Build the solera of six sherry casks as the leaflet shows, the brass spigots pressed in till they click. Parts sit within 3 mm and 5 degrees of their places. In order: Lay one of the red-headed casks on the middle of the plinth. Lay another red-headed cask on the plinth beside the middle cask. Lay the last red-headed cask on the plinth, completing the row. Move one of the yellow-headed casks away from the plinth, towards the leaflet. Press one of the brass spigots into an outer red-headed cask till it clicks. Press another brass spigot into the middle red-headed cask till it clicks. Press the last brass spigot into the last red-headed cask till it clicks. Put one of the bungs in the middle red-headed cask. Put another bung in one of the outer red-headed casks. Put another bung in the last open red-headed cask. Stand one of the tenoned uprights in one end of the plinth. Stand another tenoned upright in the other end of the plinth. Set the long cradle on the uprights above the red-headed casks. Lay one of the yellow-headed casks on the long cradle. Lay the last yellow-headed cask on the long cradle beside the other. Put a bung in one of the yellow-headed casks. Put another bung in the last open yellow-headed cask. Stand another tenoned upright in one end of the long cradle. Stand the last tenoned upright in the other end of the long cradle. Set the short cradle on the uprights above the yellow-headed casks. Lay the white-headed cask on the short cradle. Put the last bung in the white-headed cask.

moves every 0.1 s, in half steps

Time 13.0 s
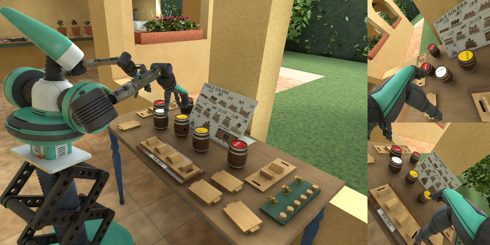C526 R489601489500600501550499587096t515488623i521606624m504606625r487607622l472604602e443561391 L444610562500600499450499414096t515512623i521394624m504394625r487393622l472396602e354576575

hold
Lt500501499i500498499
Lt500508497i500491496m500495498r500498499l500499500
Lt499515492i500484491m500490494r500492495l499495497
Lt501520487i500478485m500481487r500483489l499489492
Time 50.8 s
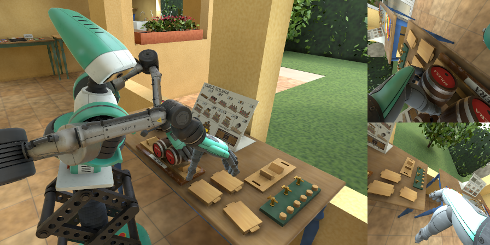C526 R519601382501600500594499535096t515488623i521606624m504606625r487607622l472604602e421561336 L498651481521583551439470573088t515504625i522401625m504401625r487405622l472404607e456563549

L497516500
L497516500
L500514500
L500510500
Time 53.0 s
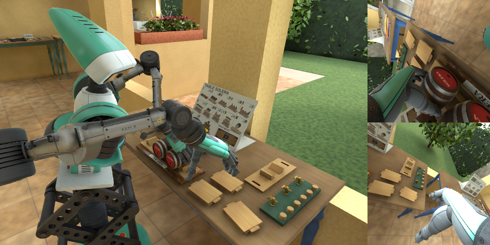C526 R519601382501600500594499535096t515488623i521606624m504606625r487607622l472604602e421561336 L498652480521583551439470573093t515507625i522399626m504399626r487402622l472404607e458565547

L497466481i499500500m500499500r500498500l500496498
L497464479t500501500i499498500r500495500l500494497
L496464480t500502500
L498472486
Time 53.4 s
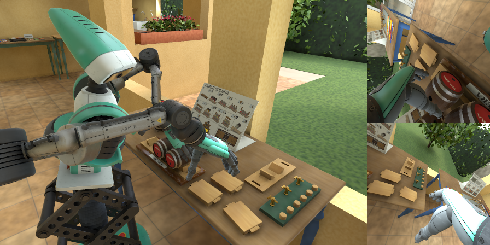C526 R519601382501600500594499535096t515488623i521606624m504606625r487607622l472604602e421561336 L497645476521583551439470574095t515508624i521399626m504398626r487397622l472399604e458561545

L499482490
L500492494
L500496497
hold
hold
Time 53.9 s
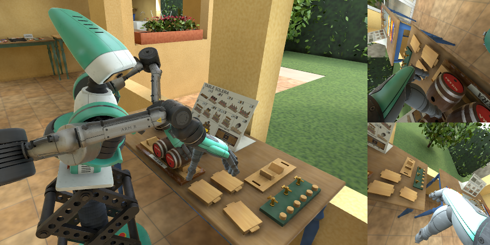C526 R519601382501600500594499535096t515488623i521606624m504606625r487607622l472604602e421561336 L497644475521583551439470574096t515509624i521399626m504398626r487397622l472398604e458560544

L500498500
L503496497
L508490494497500500500
L512484490493500501500e499516511
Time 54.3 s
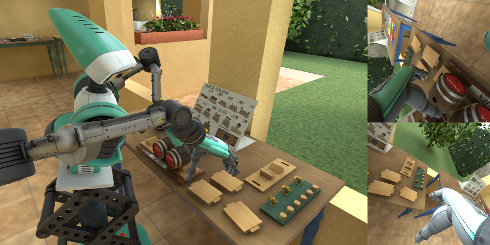C526 R519601382501600500594499535096t515488623i521606624m504606625r487607622l472604602e421561336 L498642474521584550439471574096t515509624i521399626m504398626r487397622l472398604e458560544

L518476487490498501500e500528518
L524470488487498500500e500536521
L531460490484498500500e497538521
L536458496483496501500e495548528
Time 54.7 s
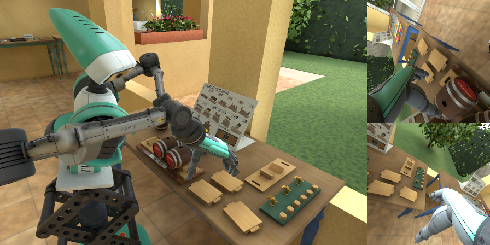C526 R519601382501600500594499535096t515488623i521606624m504606625r487607622l472604602e421561336 L503635471520589542438478576096t515509624i521399626m504398626r487397622l472398604e458567549

L541452505483494501500e492552531
L547448518480492501500e487558532
L551444535479490503500e482560534
L552448555478488505500e476568536
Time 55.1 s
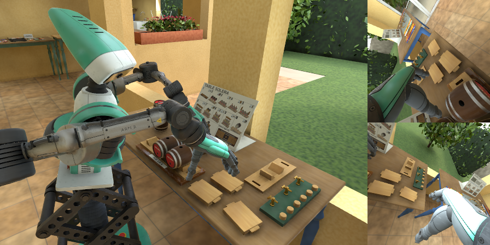C526 R519601382501600500594499535096t515488623i521606624m504606625r487607622l472604602e421561336 L513625475516594530434487574096t515509624i521399626m504398626r487397622l472398604e456578555

L553450578477486507500e469570537
L550458602477484507500e460572536
L542468624477484507500e452572536
L534478645478482508500e445568534
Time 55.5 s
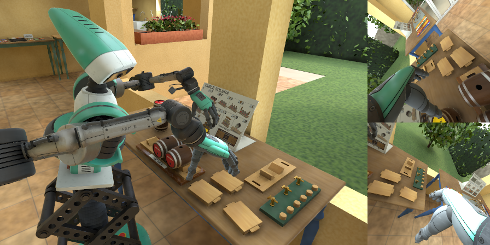C526 R519601382501600500594499535096t515488623i521606624m504606625r487607622l472604602e421561336 L523617497508599514427496568096t515509624i521399626m504398626r487397622l472398604e448593563

L521492663478480508500e439564531
L504504678479480510500e432558529
L483512687481482508500e425552527
L464518693482482507500e423544524
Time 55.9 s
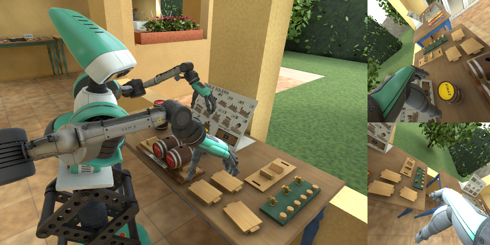C526 R519601382501600500594499535096t515488623i521606624m504606625r487607622l472604602e421561336 L523618534501600500418501557096t515509624i521399626m504398626r487397622l472398604e434605569

L446524693485482507500e420536520
L428524687488484505500e421526518
L413522676491484502500e419516513
L401516665493486501500e423506511
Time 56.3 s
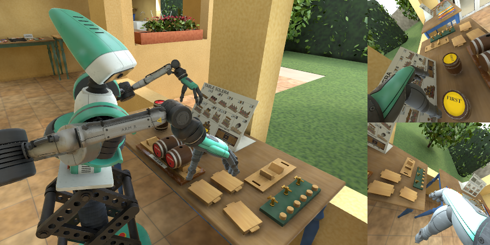C526 R519601382501600500594499535096t515488623i521606624m504606625r487607622l472604602e421561336 L507623572500600490412504547096t515509624i521399626m504398626r487397622l472398604e416612573

L394506650496488501500e428498508
L390500633499490498500e433494507
L393492618500492497500e439488505
L395484602503494497500e446480504
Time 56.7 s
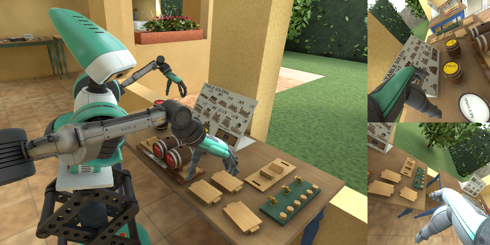C526 R519601382501600500594499535096t515488623i521606624m504606625r487607622l472604602e421561336 L485622599503599489409508540096t515509624i521399626m504398626r487397622l472398604e402610574

L402478586505496496500
L413474571506498495500
L423472558506500495500
L435470547507500496500e473478502
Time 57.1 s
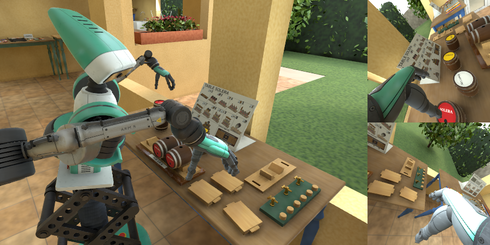C526 R519601382501600500594499535096t515488623i521606624m504606625r487607622l472604602e421561336 L467617614508599493409510539096t515509624i521399626m504398626r487397622l472398604e393606575

L446474535506502498500e476476502
L457476526506502498500e480478501
L467480520505502496500e487486500
L478484514e493488501
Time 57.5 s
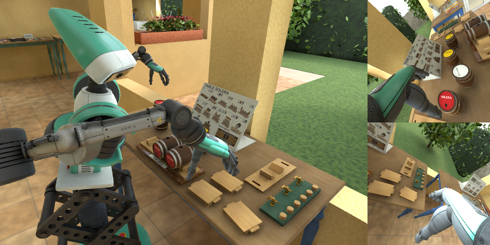C526 R519601382501600500594499535096t515488623i521606624m504606625r487607622l472604602e421561336 L459612620511599496409512541096t515509624i521399626m504398626r487397622l472398604e388602575

L488492508e494492500
hold
hold
hold
hold
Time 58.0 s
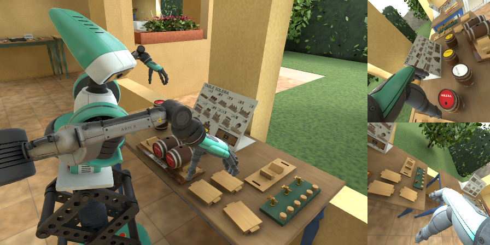C526 R519601382501600500594499535096t515488623i521606624m504606625r487607622l472604602e421561336 L458612620511599496409511541096t515509624i521399626m504398626r487397622l472398604e388601575

L502516499t500505499i500494498m500494499r500495499l500496498
L503536500t500509497i500490496m500491497r500491497
L507564502500500503500t500508497i500491496l500496497
L510582502l500496497
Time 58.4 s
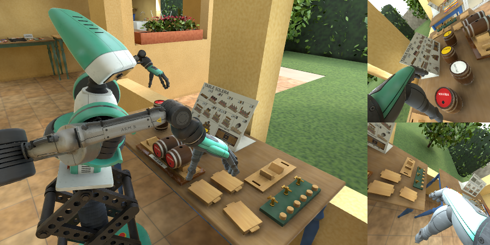C526 R519601382501600500594499535096t515488623i521606624m504606625r487607622l472604602e421561336 L459621621510599496409510541096t515517621i521393624m504389623r487389619l473396602e388605574

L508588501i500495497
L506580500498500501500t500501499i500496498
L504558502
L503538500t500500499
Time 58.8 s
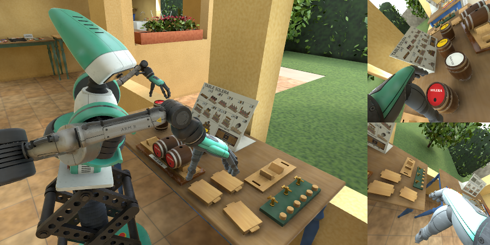C526 R519601382501600500594499535096t515488623i521606624m504606625r487607622l472604602e421561336 L460636621509599495409510541096t515518620i521393624m504389623r487388619l473395602e389613572

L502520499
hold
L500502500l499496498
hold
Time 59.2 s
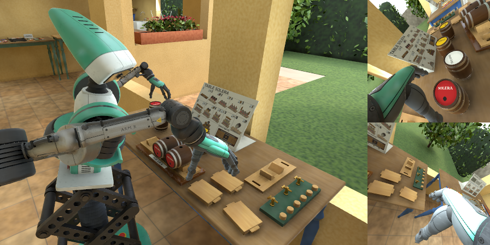C526 R519601382501600500594499535096t515488623i521606624m504606625r487607622l472604602e421561336 L460638621509599496409510541096t515517620i521393624m504389623r487388619l473394601e389614572

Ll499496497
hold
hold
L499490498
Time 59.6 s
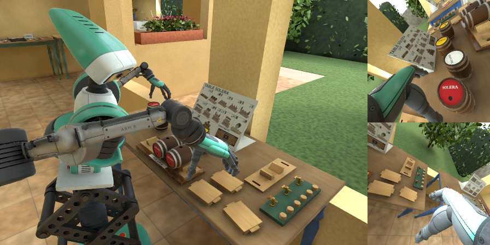C526 R519601382501600500594499535096t515488623i521606624m504606625r487607622l472604602e421561336 L460638621509599496409510541096t515517620i521393624m504389623r487388619l472391599e389614572

L496480495498500501500
L487464488498498501500
L478456477
L466468466
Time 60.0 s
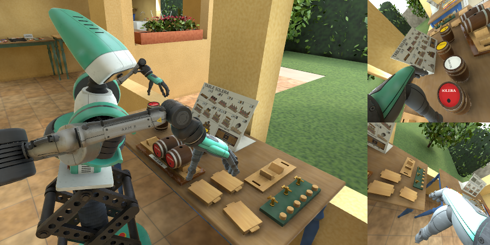C526 R519601382501600500594499535096t515488623i521606624m504606625r487607622l472604602e421561336 L457631617509600495409510540096t515517620i521393624m504389623r487388619l472391599e387614571

L459490464
L465520472500500500500
L478538480
L491540489500500500500
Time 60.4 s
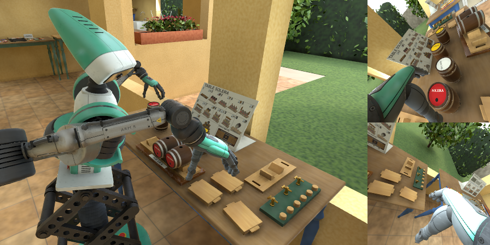C526 R519601382501600500594499535096t515488623i521606624m504606625r487607622l472604602e421561336 L451635612509599496409510540096t515517620i521393624m504389623r487388619l472391599e382622566

L497528497
L500514500
L500506500
hold
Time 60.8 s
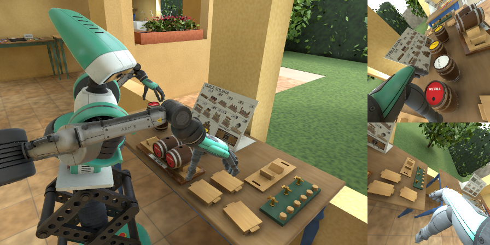C526 R519601382501600500594499535096t515488623i521606624m504606625r487607622l472604602e421561336 L451638612509599496409510540096t515517620i521393624m504389623r487388619l472391599e382624565

hold
hold
L502504499
L502510499500498500500
L502522499500496500500
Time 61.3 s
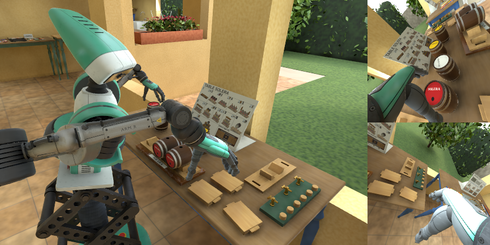C526 R519601382501600500594499535096t515488623i521606624m504606625r487607622l472604602e421561336 L451639612509599496408510539096t515517620i521393624m504389623r487388619l472391599e382625564

L500532500499496498500e491510489
L499542498
L499548498500498500500
L502548499
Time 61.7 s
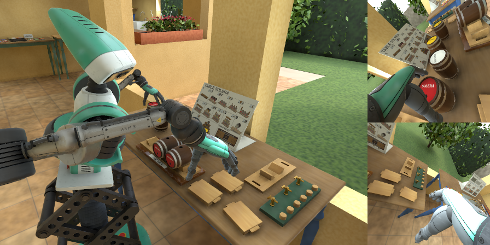C526 R519601382501600500594499535096t515488623i521606624m504606625r487607622l472604602e421561336 L451649611510599496408510537096t515517620i521393624m504389623r487388619l472391599e380628562

L502540499
L502530499
L502520499
L500512500i500496497
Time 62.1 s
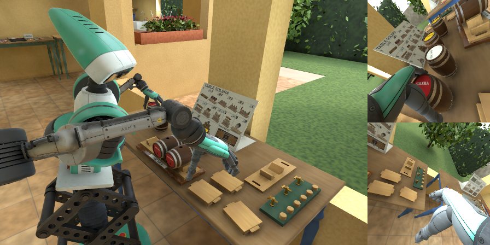C526 R519601382501600500594499535096t515488623i521606624m504606625r487607622l472604602e421561336 L451654611510599496408511537096t515517620i521392623m504389623r487388619l472391599e380630560

L498508501i500496497
L498506501i500495496
hold
Li500497496
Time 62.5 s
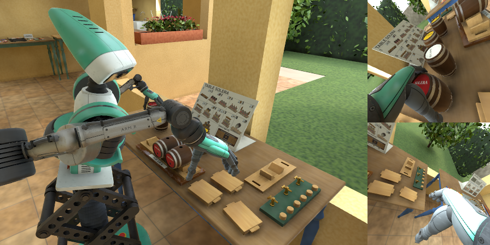C526 R519601382501600500594499535096t515488623i521606624m504606625r487607622l472604602e421561336 L451655611509599496408510537096t515517620i521388620m504389623r487388619l472391599e380630560

Lt500498502i500504503m500503502r500503502l500503502
Lt500493503i500508505m500508502r500509503l500507505
Lt500488504i500510505m500512502r500513502l500510506
Lt500487503m500512501r500512501l500509505
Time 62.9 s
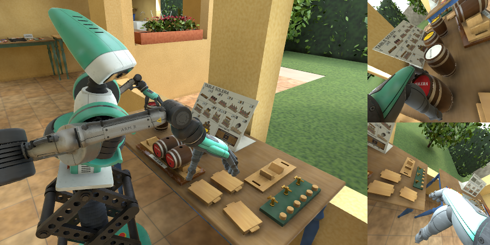C526 R519601382501600500594499535096t515488623i521606624m504606625r487607622l472604602e421561336 L451655611510599496408510537096t515511623i521395625m504398625r487399622l472399604e380630560

Lt500503499i500499500m500511501r500511500l500506503
Lt500505498m500512500r500512500
Lt500503499i500501500m499500500r500502500l500502501
Lt500483503i500510503m500501500
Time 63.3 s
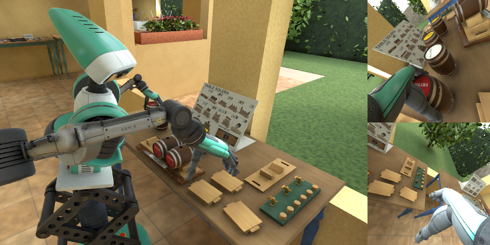C526 R519601382501600500594499535096t515488623i521606624m504606625r487607622l472604602e421561336 L451655611509599496408510537096t515515621i521397625m504405625r487408622l472403606e380630560

Lt500463504i499518504m500504500
Lt501452501i499521504m500512500r500498500
hold
Lt502449501i499523500m500519498r500504500l500504502
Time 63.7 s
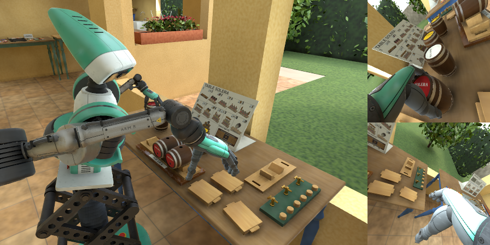C526 R519601382501600500594499535096t515488623i521606624m504606625r487607622l472604602e421561336 L451655611509600496407510537090t515509623i521404627m504405625r487405622l472404606e380630560

Lr500507500l501506503
hold
Li500518500m501521498r501506500
hold
L503498500
